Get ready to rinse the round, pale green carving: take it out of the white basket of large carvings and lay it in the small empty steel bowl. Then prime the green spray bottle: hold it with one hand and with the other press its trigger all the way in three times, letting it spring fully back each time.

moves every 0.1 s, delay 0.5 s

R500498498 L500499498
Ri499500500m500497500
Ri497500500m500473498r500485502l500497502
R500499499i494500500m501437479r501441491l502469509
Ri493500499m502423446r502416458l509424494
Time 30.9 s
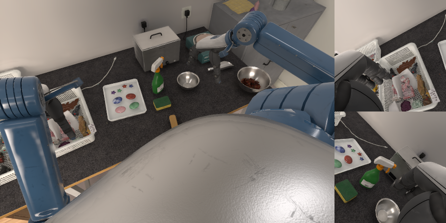C555 R538645412501600500432501573136t521485675i530648677m506649678r482650673l460647646e641599319 L406633338500600499568499427136t521515675i530352677m506351678r482350673l460353646e424656244

Rm503444439r503428424l511413455
Rm502476456r501467433l506445432
Rm501495483r501494464l502484451
Rm500498491r501500491l501501481
Ri499501500m500500493r501500497l501501494
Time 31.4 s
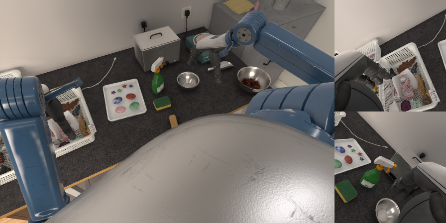C555 R538644412501600500432501573127t521485675i527648677m506618674r482628674l460639650e641599319 L406633338500600499568499427136t521515675i530352677m506351678r482350673l460353646e424656244

R496499497t500503501i499498500l501501494 L497499496
R489500495500501500500t500507501i500494500l500501496 L491499491e492500495
R478502492t500510501i500491500 L483499484e489502490
R468504490500502499500t500511501i500491500 L475499478e489503486
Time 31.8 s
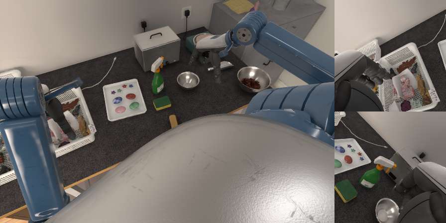C555 R538644412501600500432501573097t521484675i522643678m509562612r485557596l469554592e641599319 L406633338500600499568499427136t521515675i530352677m506351678r482350673l460353646e424656244

R458506487499503499500t500510500i500490500 L468499471e487505482
R450507485499504499500t500510500i500490500 L462499466e480504477
R449508484499503499500t500511500i500489500 L460500464e467501470
R452507484499503499500t500511500i500490500 L462499467e455496466
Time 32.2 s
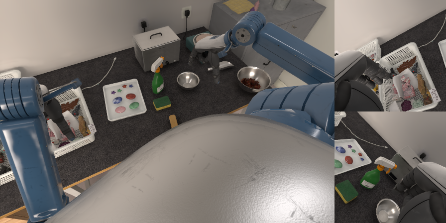C555 R536645412500600499432501574092t522487676i521640678m509562606r486557594l470555585e640599320 L404633337500600499568499427136t521515675i530352677m506351678r482350673l460353646e422656243

R457506486t500511500i500489500 L466499470e449492463
R467504489500502500500t500510500i500489500 L475498476e457491469
R476502491t500510500i500489500 L482498482e470492477
R482502493500501501500t500510500i500489500e487480524 L488499487500500500500e478493483
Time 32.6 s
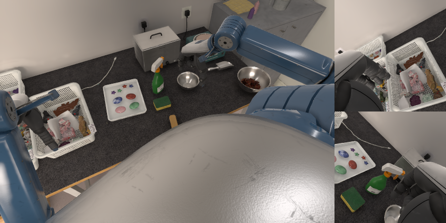C555 R521648408502600498436503576072t522501677i521627678m509562606r486557593l470555585e636596333 L393633327500600500568500426136t521515675i530352677m506351678r482350673l460353646e417658235

R485502494499501501500t500510500i500494500e488487520 L489499488e483495485
R485502495499502501500t500510500i500495500e486504514 L488499488
R484502494t500499500i500499500e484524506 L486499487
R481502493500501500500t500508499i501487498m500500498r500500499l501500498e480543501 L486499487
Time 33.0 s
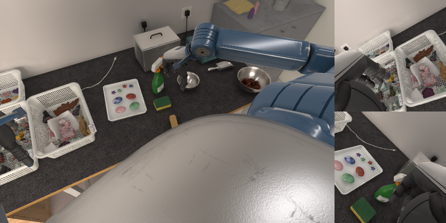C555 R505651403505600497438505579052t522514677i521614678m509562606r486557593l470555585e629586351 L380633316500600499568500427136t521515675i530352677m506351678r482350673l460353646e400656221

R475503492500501500500t500501500i500498500m500500501r500500501l501500500e472555500 L485499485
R469504490500502500500t500505500i500499500m500500501r500500501 L484500485
R467505489500502499500t500507499i500495499m500500501r500501500l500500499 L483500484
R461505488499503499500t501521496i502480495m500500496r500500496l500500497 L484499485
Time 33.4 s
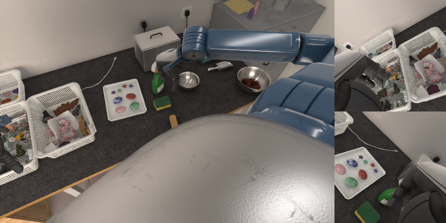C555 R498652401505600496440506580035t522526677i522604678m509562605r486557593l470555585e624581359 L375633311500600499568500427136t521515675i530352677m506351678r482350673l460353646e393654214

R453507486499503499500t500501500i499501500m500501500r500501500l501500500 L487499487
R446509484499504499500m500500501r500500501l500500501 L491499491
R443509483499504499500t499489502i498513503
R442509482499504499500e430535507
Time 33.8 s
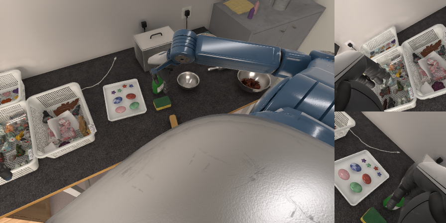C555 R488654398504600495442506581029t522530677i522600678m509562605r486557594l470555585e614600359 L369633306500600499568500426136t521515675i530352677m506351678r482350673l460353646e391654209

R443509483499503499500e432525507
R444509483500503499500e433521504 L500499498
R444509483500504499500e433521499
R444509482499504499500e433518496
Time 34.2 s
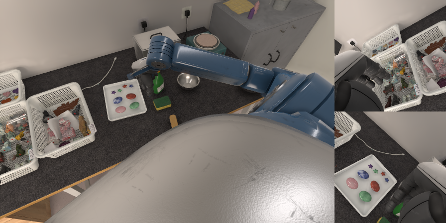C555 R471657393506600493446509584021t522537676i522596677m509562605r486557593l470555584e593619362 L364633301500600499568499427136t521515675i530352677m506351678r482350673l460353646e390653204

R444509483499504499500
R444509484499504499500
R444510484500504499500
R444510484500504500500
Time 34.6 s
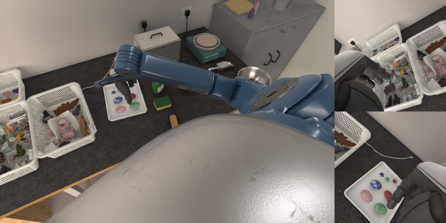C555 R448661387508599491450512586027t521533676i522600678m509562605r486557593l469555584e566631364 L364633301500600499568499427136t521515675i530352677m506351678r482350673l460353646e390653204

R444510483500504500500
R445511484499504500500e443499486
R446514484499504500500e445496485
R453520487499504500500e454497484
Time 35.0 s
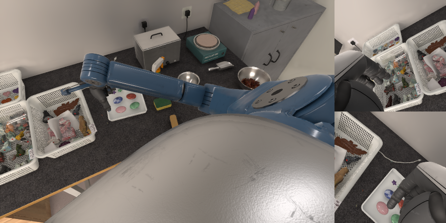C555 R425665380510599489456515588027t521533676i522600678m509562605r486557593l469555584e540637362 L364633301500600499568500427136t521515675i530352677m506351678r482350673l460353646e390653204

R461525489500504500500
R473531493500504500500
R480533495500504501500
R488536497499504501500
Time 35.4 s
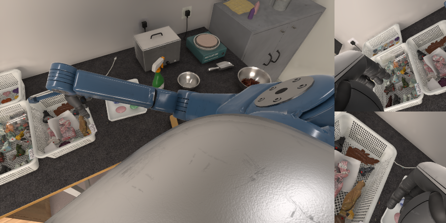C555 R403670373512598487461517590027t521533676i522600678m509562605r486557593l469555584e516639356 L364633301500600499568500427136t521515675i530352677m506351678r482350673l460353646e390653204

R493537498499504500500
R497532499
R499525500500502501500
R501514501
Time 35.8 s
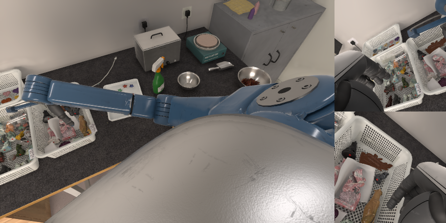C555 R386679369513598485466519592027t521533676i522600678m509562605r486557593l469555584e500638350 L364633301500600499568499427136t521515675i530352677m506351678r482350673l460353646e391653204

hold
hold
R502500500
R502500500
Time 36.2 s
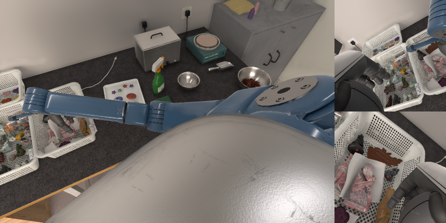C555 R381693367514597482471521593027t521533676i522600678m509562605r486557594l469555584e495639344 L364633301500600499568500427136t521515675i530352677m506351678r482350673l460353646e391653204

R502500500500501500500
hold
L502498500
L503498500
